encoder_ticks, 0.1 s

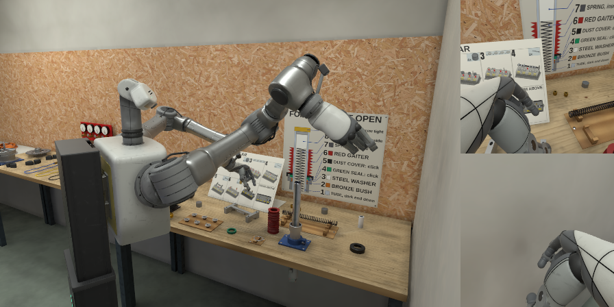R joints 107 2 68 116 -79 -89 35, 484 -516 564, 84 -6 -54, -26 -92 -29, 28, tips 14 20 125, 17 81 126, 6 47 80, -11 44 71. L joints 85 69 -91 110 -134 52 -56, 666 213 183, 27 -44 -86, -85 -53 1, 31, tips 13 -18 134, 17 -83 135, 6 -47 80, -11 -44 71. Torso joints 694. Base. Camera -209 -1008 741, 51 82 -26, 85 -53 0
3268,2075,2821,3363,1145,1035,2450,28,14,20,125,17,81,126,6,47,80,-11,44,71,3014,2835,1010,3300,521,2637,1410,31,13,-18,134,17,-83,135,6,-47,80,-11,-44,71,694,0,0,2048

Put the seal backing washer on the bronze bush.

3194,2028,2821,3363,1225,1055,2506,32,13,17,124,16,85,125,6,47,80,-11,44,71,3002,2853,1006,3302,513,2646,1421,31,13,-18,134,17,-83,135,6,-47,80,-11,-43,71,693,0,0,2048
